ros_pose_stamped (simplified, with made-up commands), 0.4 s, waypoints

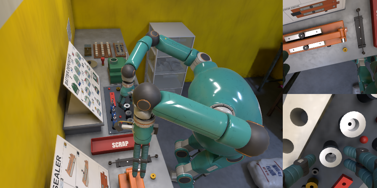R 499 -29 51, 1 -1 -100, 64 77 0, 44, tips 0 -31 146, 12 29 147, -12 30 146. L 394 464 301, 0 0 -100, 0 -100 0, 126, tips 0 75 145, 12 -74 147, -12 -74 147. Base. Camera 397 858 862, 2 -78 -63, -99 -8 7
right_pose: {position: {x: 0.4990, y: -0.0285, z: 0.0511}, orientation: {x: 0.339, y: 0.941, z: -0.004, w: 0.005}}
right_gripper: {position: 0.0440}
right_thumb: {thumb_x: 0.0000, thumb_y: -0.0313, thumb_z: 0.1457}
right_index: {index_x: 0.0115, index_y: 0.0294, index_z: 0.1466}
right_middle: {middle_x: -0.0115, middle_y: 0.0301, middle_z: 0.1465}
left_pose: {position: {x: 0.3935, y: 0.4640, z: 0.3013}, orientation: {x: -1.000, y: 0.000, z: 0.000, w: 0.000}}
left_gripper: {position: 0.1261}
left_thumb: {thumb_x: 0.0000, thumb_y: 0.0751, thumb_z: 0.1454}
left_index: {index_x: 0.0115, index_y: -0.0741, index_z: 0.1465}
left_middle: {middle_x: -0.0115, middle_y: -0.0741, middle_z: 0.1465}
base: {forward: 0.0000, left: 0.0000, turn_left: 0.000}

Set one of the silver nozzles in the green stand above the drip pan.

right_pose: {position: {x: 0.4991, y: -0.0286, z: 0.0512}, orientation: {x: 0.339, y: 0.941, z: -0.003, w: 0.001}}
right_gripper: {position: 0.0319}
right_thumb: {thumb_x: 0.0000, thumb_y: -0.0243, thumb_z: 0.1457}
right_index: {index_x: 0.0115, index_y: 0.0226, index_z: 0.1466}
right_middle: {middle_x: -0.0115, middle_y: 0.0235, middle_z: 0.1464}
left_pose: {position: {x: 0.3936, y: 0.4641, z: 0.3011}, orientation: {x: -1.000, y: 0.000, z: 0.000, w: 0.000}}
